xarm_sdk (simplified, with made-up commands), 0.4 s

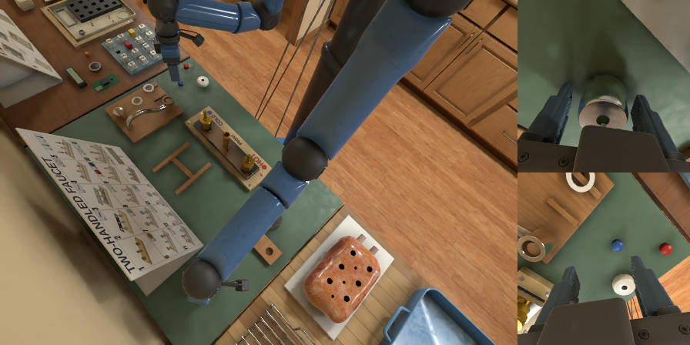R 389 -243 981, 0 0 -100, -36 -93 0, 62. L 572 409 902, 0 0 -100, -71 -71 0, 70. Base. Camera 555 446 1702, -30 -30 -91, -87 47 13
right.set_servo_cartesian([389.3, -242.6, 981.0, 179.8, 0.1, -21.1])
right.set_gripper_position(563)
left.set_servo_cartesian([572.4, 408.9, 901.9, -179.9, 0.2, -45.0])
left.set_gripper_position(637)
base.move(0.0, 0.0, 0.0)

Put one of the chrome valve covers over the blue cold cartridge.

right.set_servo_cartesian([389.0, -242.8, 981.0, 179.8, 0.1, -21.1])
left.set_servo_cartesian([572.5, 409.0, 902.2, -179.8, 0.2, -45.0])
left.set_gripper_position(366)
base.move(0.1, 0.1, 0.0)
